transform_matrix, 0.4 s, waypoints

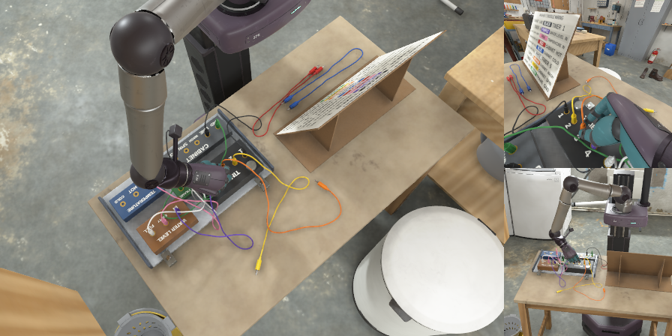R 268 -251 73, -26 46 -85, 86 51 2, 1, tips 15 33 126, 17 55 126, 6 44 67, -10 42 59, -21 40 54. Base. Camera 698 -431 1149, -33 20 -92, 63 78 -5
matrix: -0.445 0.857 -0.260 0.268 0.725 0.515 0.458 -0.251 0.526 0.015 -0.850 0.073; gripper: 0.001; thumb: 0.015 0.033 0.126; index: 0.017 0.055 0.126; middle: 0.006 0.044 0.067; ring: -0.010 0.042 0.059; little: -0.021 0.040 0.054
base: 0.000 0.000 0.000

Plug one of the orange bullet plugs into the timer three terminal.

matrix: -0.445 0.857 -0.259 0.269 0.725 0.515 0.458 -0.251 0.526 0.016 -0.850 0.071; gripper: 0.000; thumb: 0.016 0.046 0.123; index: 0.018 0.046 0.124; middle: 0.006 0.044 0.068
